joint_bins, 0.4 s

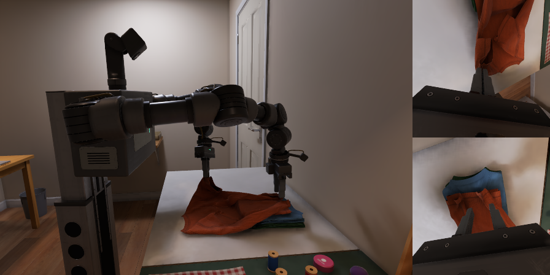R joints 97 -5 -113 51 -71 19 -37, 643 -40 110, 5 4 -100, 10 -99 -4, 36. L joints 103 28 -110 139 -54 -11 -8, 366 100 129, 4 -34 -94, -41 -86 29, 2. Torso joints 720. Base. Camera 403 -848 468, -3 98 -18, 100 3 -2

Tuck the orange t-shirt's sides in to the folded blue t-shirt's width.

138 177 136 210 135 116 156 83 128 128 128 128 128 128 127 0 128 128 128 128
